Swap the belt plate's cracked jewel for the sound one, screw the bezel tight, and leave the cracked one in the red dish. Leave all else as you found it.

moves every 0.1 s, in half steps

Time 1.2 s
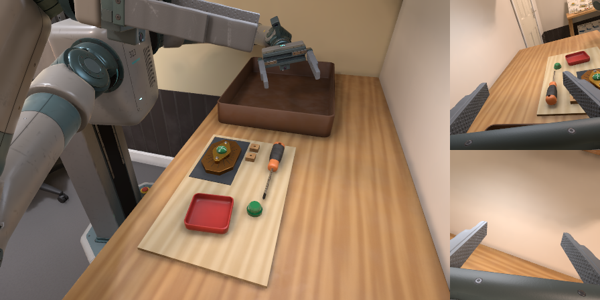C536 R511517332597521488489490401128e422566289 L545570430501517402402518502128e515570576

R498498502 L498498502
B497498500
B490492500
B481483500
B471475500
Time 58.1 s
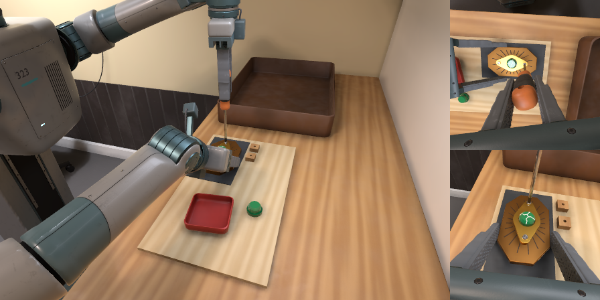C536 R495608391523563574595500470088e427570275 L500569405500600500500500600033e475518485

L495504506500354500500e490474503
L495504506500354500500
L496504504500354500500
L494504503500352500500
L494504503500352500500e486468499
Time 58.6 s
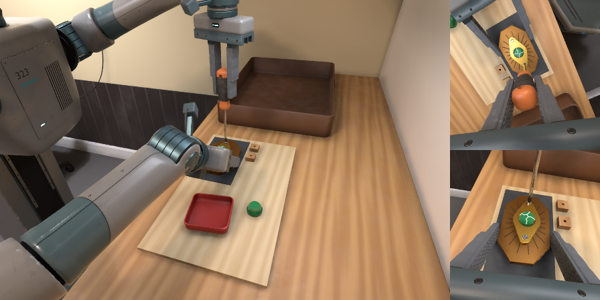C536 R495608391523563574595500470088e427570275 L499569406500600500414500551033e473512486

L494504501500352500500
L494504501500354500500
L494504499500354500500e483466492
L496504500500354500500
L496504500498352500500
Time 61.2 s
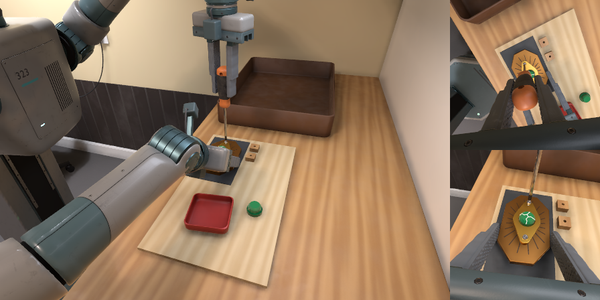C536 R495608391523563574595500470088e427570275 L499568404500600501576501435033e458487478

L496498504498642500500
L495498506500644500500
L495498506500644500500e531546517
L497498506500644500500
L497498506500644500500
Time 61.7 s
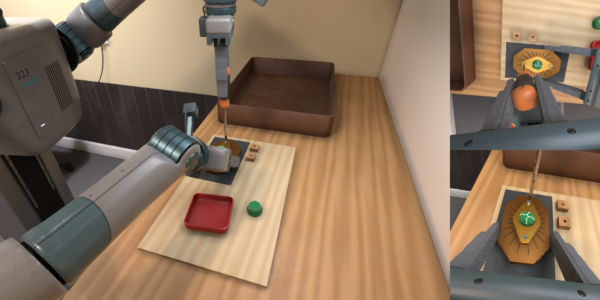C536 R495608391523563574595500470088e427570275 L499568405500600500482500402033e465496483

L497498506500644502500
L497498506500644502500e525546508
L500498504500644500500
L500498504500644500500
L500498504500644500500e520540502
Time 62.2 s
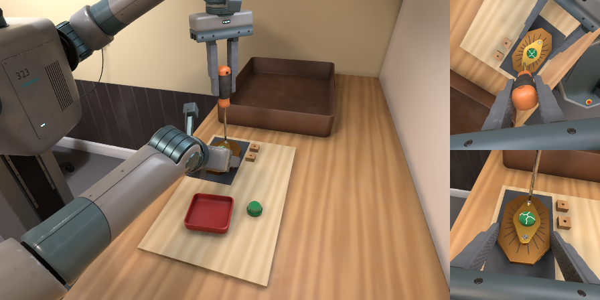C536 R495608391523563574595500470088e427570275 L499568405500600500406500466033e470505485

L502498504500644502500
L502498504500646500500
L502498502500646500500
L502500502500644500500e514534495
L502500502500644500500
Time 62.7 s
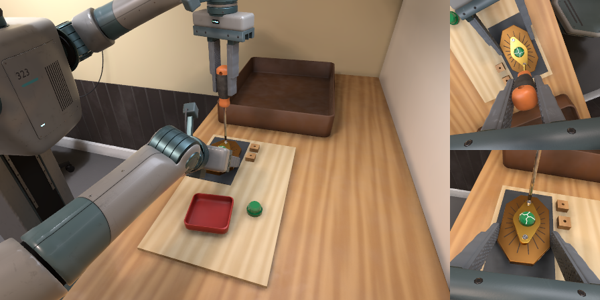C536 R495608391523563574595500470088e427570275 L499568406500600500423500564033e473513486

L500498500500644500500
L500498500500644500500
L500498498500644500500
L500500498500646500500e511528489
L498502500500638500500
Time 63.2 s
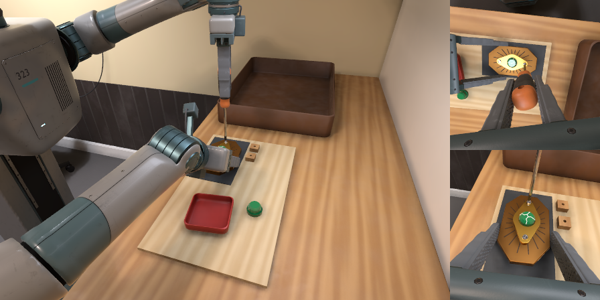C536 R495608391523563574596500470088e427570275 L500568405500600500517500599033e476519485

L498506500500598500500e505514494
L498512502500546500500e500498498
L498510502500474500500e492478501
L498506504500416500500e490470503
L497506506500376500500
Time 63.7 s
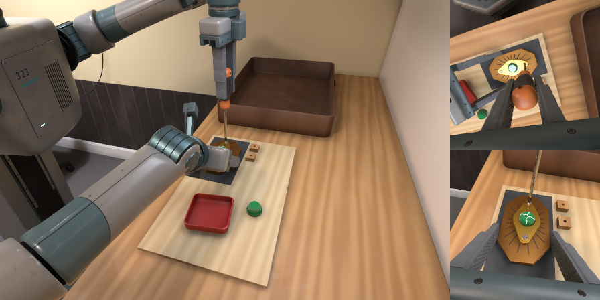C536 R495608391523563574595500470088e427570275 L500569405500600500538500592033e475517485

L497506506500360500500
L495504506500354500500
L495504506500354500500e488470501
L495504506500354500500
L494504503500354500500
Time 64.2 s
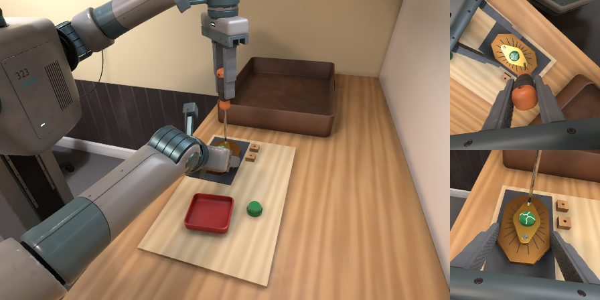C536 R495608391523563574595500470088e427570275 L500569406500600500442500581033e472511486

L494504503500352500500
L494504501500354500500
L494504501500358500500
L494504501500362500500
L494504501500360500500
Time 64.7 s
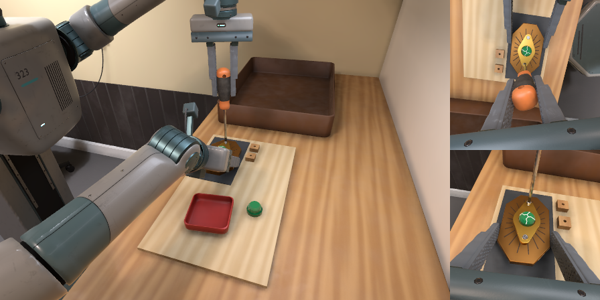C536 R495608391523563574595500470088e427570275 L499569406500600501400500493033e469504485

L496504500498358500500
L496504500500354500500
L496504498500354500500e477462484
L496504498500354500500
L498504498500354500500
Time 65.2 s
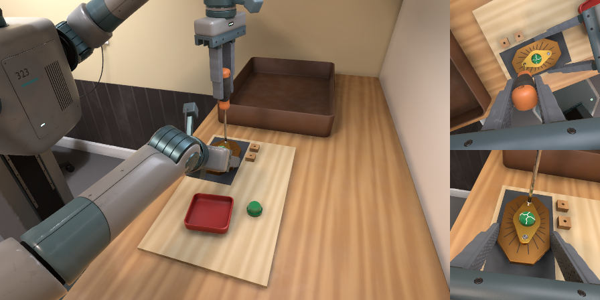C536 R495608391523563574595500470088e427570275 L499569405500600501454501411033e465496483

L498504498500352500500
L500504498500352500500e472460473
L500504498500352498500
L500504500500354498500
L500504500500354498500
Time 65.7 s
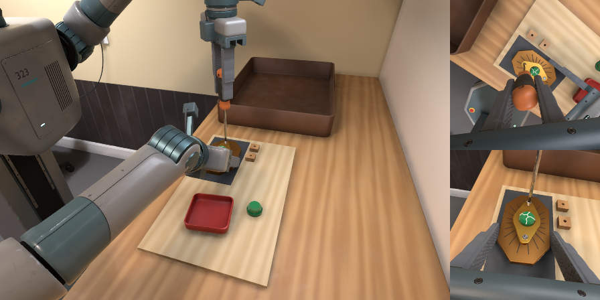C536 R495608391523563574595500470088e427570275 L499569404500600501554501416033e458487478

L502504502500356498500
L502504502500390500500e473472467
L502504502500436500500
L500504502500472500500
hold
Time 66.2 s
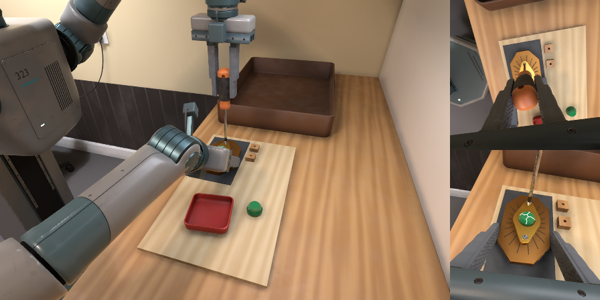C536 R495608391523563574595500470088e427570275 L499569404500600500595501469033e453481473

hold
hold
L498496504
L498488504500506500500
L498488504500546500500
L496488502500590500500
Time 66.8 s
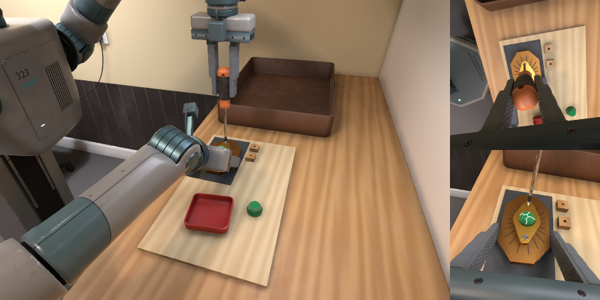C536 R495608391523563574596500470088e427570275 L499568404500600501593501464033e453481474

L496494502498624500500
L496496504498638500500
L495498506500642500500
L495498506500644500500e536546523
L496498504500644500500
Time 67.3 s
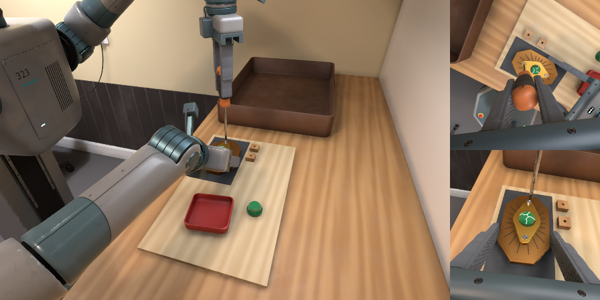C536 R495608391523563574595500470088e427570275 L499568405500600501524501403033e460490480

L495498506500644500500
L497498506500644500500
L499498506498644502500e529548515
L499498506498644502500
L499498506500644500500
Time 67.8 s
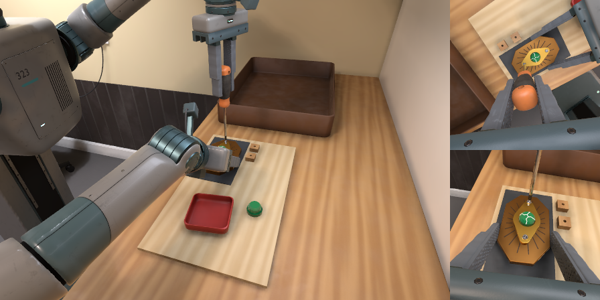C536 R495608391523563574595500470088e427570275 L499567405500600500428500430033e466499484

L499498506500646500500
L500498504500646500500e524544502
L502498502500644500500
L502498502500644500500
L502498502500644500500
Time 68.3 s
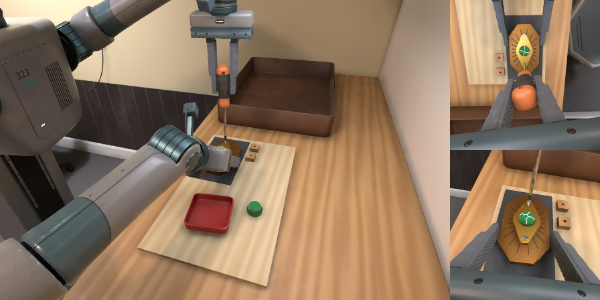C536 R495608391523563574595500470088e427570275 L499567406500600500404500527033e471507486

L502500502500644500500e519538494
L502500502500644500500
L500498500500644500500
L500498500500646500500
L500498500500646500500e513530489
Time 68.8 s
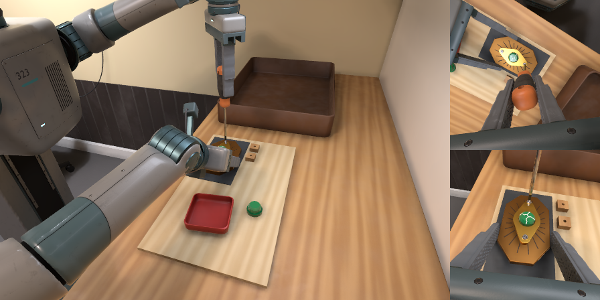C536 R495608391523563574595500470088e427570275 L500568405500600500475500597033e474515485

L498500500500644500500
L498500498500636500500
L498508500500598500500
L498512500502546500500
L498510502500474500500
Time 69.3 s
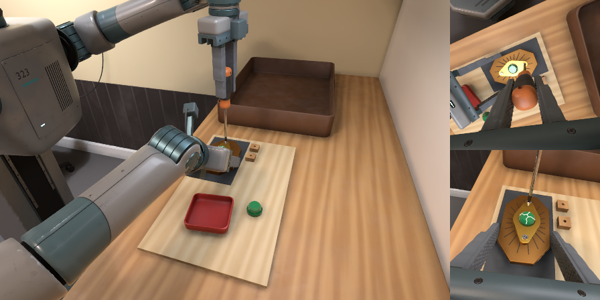C536 R495608391523563574595500470088e427570275 L500569405500600500554500584033e476520484

L498506504500416498500e496488502
L497506506500378500500
L497506506500360500500
L497504506500354500500e490474505
L495504506500354500500
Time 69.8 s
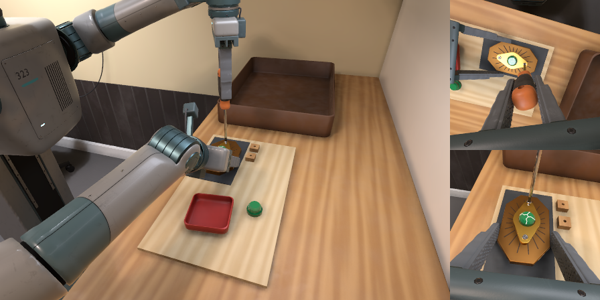C536 R495608391523563574595500470088e427570275 L500569405500600500480500598033e474516485

L495504506500354500500
L493504505500354500500
L494504503500352500500e486468499
L494504503500352500500
L494504501500352500500
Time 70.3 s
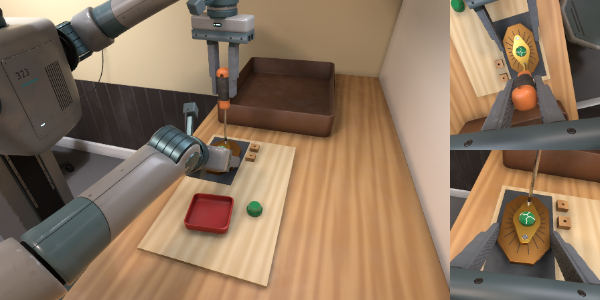C536 R495608391523563574595500470088e427570275 L499569406500600500405500532033e471509486

L494504501500354500500e482466494
L494504499500354500500
L494504499500354500500
L496504498500352500500e479462488
L496504498500352500500
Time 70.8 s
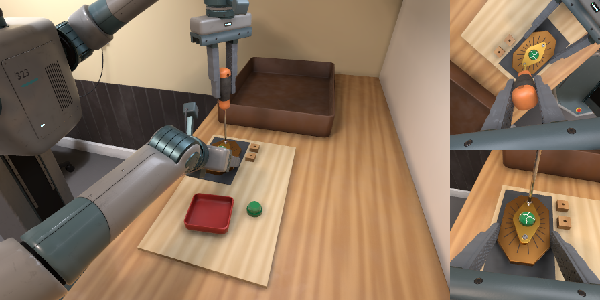C536 R495608391523563574595500470088e427570275 L499569405500600501425500434033e467501484

L496504498500352500500
L498504498500354500500
L498504500498354500500e474460480
L500504500500354498500
L500504500500352498500
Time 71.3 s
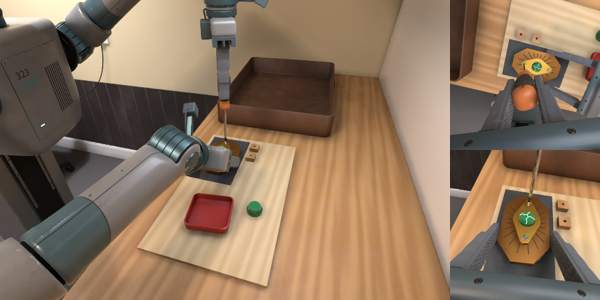C536 R495608391523563574595500470088e427570275 L499569405500600500519500402033e461492481

L500504500500352498500
L502504500500352500500
L502504502500352500500
L504504502500352500500
L502504502500360498500e464462457
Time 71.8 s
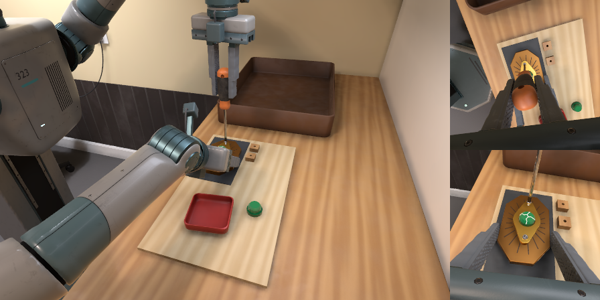C536 R495608391523563574595500470088e427570275 L499569404500600500595500468033e455483475

L502504502500400498500
L500504502500444498500
hold
L500502504500492500500
hold
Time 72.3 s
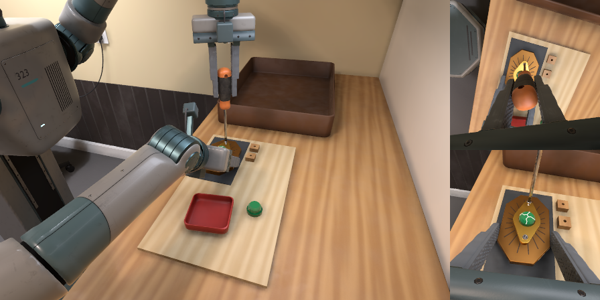C536 R495608391523563574595500470088e427570275 L499569404500600500599500511033e451479471

hold
hold
L498494504
L498484502500502500500
L496480498500514500500
L493478487500530500500
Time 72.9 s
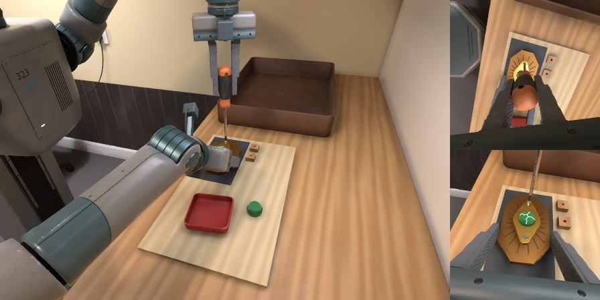C536 R495608391523563574596500470088e427570275 L500567404500600500600500509033e450479471

L487486469500542500500
L481492448500546500500
L474496429500548500500
L473498425500548500500
L476498438498548500500
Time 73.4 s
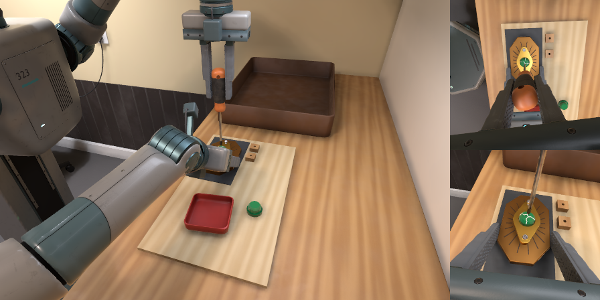C536 R495608391523563574595500470088e427570275 L496566393500600501597501477033e452482465

L482498454498552500500
L488498477498576500500
L493500491498604500500
L494500499498626500500
L494500503500634500500e536540519
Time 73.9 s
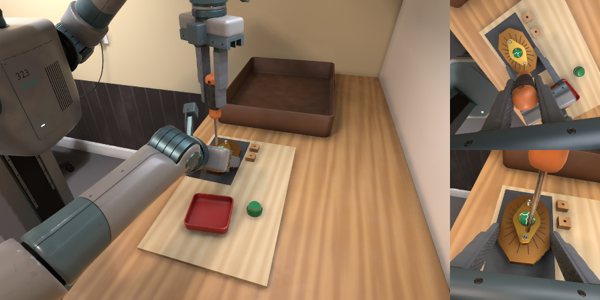C536 R495608391523563574595500470088e427570275 L494566387500600500567500426033e457487464

L496500504500636500500
L496500504500638500500
L497502506500638500500
L497502506498638500500e531544513
L497500506498638500500
